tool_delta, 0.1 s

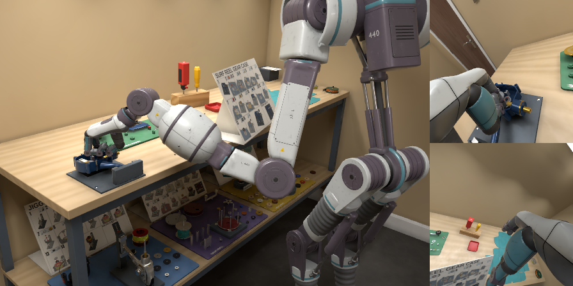R 166 17 1769, 0 100 0, -44 0 90, 119, tips 21 -14 152, 30 130 154, 6 130 155. L -345 536 1177, -13 99 6, 99 12 9, 0, tips 29 -55 100, 26 -59 153, 9 -55 93. Base. Camera 584, 1 37 93, 100 -3 0

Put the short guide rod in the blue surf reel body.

R500500500t500500500 L500495494500500500500t500498499i500500500m500500500 B500500500
